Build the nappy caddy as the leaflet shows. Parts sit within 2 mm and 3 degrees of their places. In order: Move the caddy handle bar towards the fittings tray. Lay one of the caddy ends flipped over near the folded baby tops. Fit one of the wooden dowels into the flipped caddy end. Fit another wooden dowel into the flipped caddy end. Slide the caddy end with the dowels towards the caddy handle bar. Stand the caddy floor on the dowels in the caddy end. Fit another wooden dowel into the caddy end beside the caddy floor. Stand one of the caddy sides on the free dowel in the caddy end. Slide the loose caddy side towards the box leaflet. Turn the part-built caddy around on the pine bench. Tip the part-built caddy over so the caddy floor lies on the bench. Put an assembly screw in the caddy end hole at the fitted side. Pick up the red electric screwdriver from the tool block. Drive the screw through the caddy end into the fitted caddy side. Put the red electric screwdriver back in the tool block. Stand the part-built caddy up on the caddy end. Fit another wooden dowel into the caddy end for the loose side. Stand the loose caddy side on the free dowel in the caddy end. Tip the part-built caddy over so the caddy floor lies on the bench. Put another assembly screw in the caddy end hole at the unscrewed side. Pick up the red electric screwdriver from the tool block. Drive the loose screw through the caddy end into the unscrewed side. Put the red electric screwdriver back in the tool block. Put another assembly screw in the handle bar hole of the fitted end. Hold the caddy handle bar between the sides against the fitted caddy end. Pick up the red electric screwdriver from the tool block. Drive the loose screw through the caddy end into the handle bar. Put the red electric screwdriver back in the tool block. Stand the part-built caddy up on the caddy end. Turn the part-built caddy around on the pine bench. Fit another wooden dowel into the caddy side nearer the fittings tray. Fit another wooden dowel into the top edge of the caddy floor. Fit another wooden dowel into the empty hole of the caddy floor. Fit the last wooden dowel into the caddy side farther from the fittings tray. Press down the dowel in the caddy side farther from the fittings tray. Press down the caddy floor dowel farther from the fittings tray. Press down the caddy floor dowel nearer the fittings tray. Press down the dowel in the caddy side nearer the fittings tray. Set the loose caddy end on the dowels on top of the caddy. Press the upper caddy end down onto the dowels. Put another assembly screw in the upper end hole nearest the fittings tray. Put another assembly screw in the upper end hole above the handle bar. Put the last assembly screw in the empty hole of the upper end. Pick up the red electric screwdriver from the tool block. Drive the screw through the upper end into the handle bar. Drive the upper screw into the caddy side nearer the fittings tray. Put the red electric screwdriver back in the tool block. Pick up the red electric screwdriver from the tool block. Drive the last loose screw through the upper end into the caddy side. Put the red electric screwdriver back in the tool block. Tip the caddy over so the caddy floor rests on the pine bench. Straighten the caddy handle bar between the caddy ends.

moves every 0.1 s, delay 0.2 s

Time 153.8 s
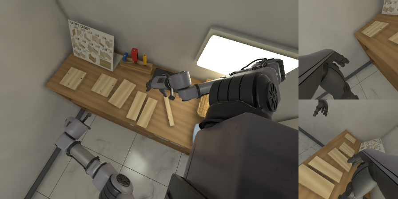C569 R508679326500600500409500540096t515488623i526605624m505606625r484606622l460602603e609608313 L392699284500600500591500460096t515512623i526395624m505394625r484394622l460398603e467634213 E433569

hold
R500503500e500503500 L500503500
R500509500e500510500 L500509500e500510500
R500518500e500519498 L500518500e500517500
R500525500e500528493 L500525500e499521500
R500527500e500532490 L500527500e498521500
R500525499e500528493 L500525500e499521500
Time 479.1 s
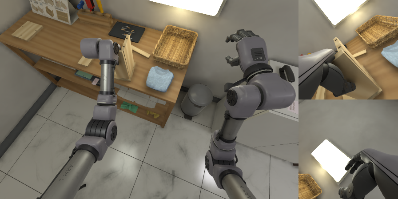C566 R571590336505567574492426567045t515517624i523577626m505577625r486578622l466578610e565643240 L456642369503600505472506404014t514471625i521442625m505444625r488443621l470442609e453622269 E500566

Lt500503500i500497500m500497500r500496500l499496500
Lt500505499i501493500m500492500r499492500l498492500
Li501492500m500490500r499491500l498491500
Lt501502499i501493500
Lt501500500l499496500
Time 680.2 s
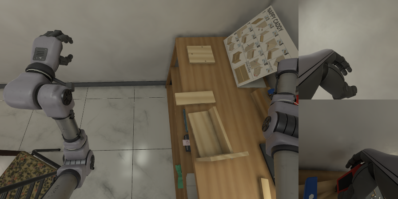C566 R675646308501600492583495445069t514505624i524587625m505591625r485596622l464585610e599600264 L424590338497568574490573433036t515479624i523428626m505427625r487427622l466427609e427643243 E500566

Rm500497500r500497500l500501500
Rr500497500
Rr500497500l500501500
Rr500497500l500502500
Rr500497500
Rr500497500
Rr500497500
R500500499
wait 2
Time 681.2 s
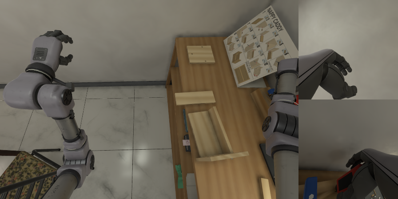C566 R675646308501600492583495445067t515506624i524588625m505588626r485589622l464587610e599600264 L424590338497568574490573433036t515479624i523428626m505427625r487427622l466427609e427643243 E500566

hold
R500490500
R500479500
R500467501
R500464501
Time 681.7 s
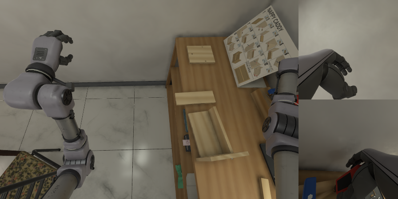C566 R675642308501600492583495445067t515506624i524588625m505588626r485589622l464587610e600600264 L424590338497568574490573433036t515479624i523428626m505427625r487427622l466427609e427643243 E500566

R500464500
R500469500
R500477500
R500484500500500500500
R500490500
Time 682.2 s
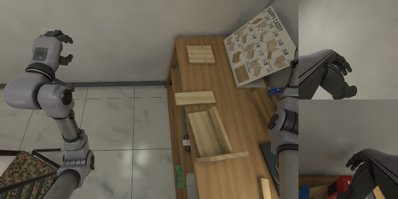C566 R675626308501600492583495445067t515506624i524588625m505588626r485589622l464587610e601595265 L424590338497568574490573433036t515479624i523428626m505427625r487427622l466427609e427643243 E500566

hold
hold
hold
R498497507503495500500t500501500i500499500m500499500r500499500l500501500
R496492513506489501500
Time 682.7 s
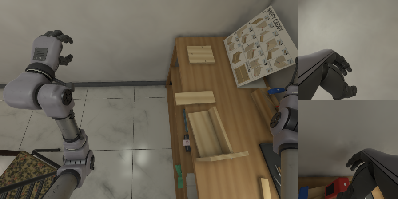C566 R675623308501600493583495445067t515506624i524588625m505588626r485589622l464587610e602594265 L424590338497568574490573433036t515479624i523428626m505427625r487427622l466427609e427643243 E500566

R495489515506484501500
R494489514505479501500
R494494508502476501500
R495498499498475501500
R498504489494478501500
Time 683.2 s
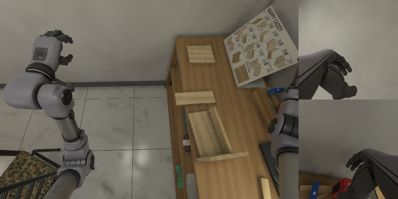C566 R673619315500600501596500472066t515506624i524587625m505588626r486588622l463588609e603601260 L424590339497568574490573433036t515479624i523428626m505427625r487427622l466427609e427643243 E500566

R500507484491482501500
R501508484491487501500
R501507487493491501500
R501504492496495500500
R501502497498499500500
